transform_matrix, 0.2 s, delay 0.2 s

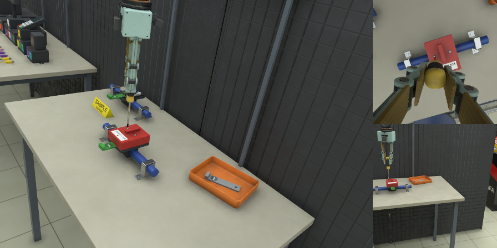R 925 -163 272, 0 0 -100, -31 -95 0, 32. Base. Camera 526 -1027 651, 54 70 -47, 83 -53 16
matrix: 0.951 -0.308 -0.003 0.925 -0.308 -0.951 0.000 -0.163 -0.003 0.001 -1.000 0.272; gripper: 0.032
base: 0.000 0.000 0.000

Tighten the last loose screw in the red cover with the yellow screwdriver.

matrix: 0.935 0.355 -0.004 0.925 0.355 -0.935 -0.002 -0.165 -0.004 0.001 -1.000 0.273; gripper: 0.023
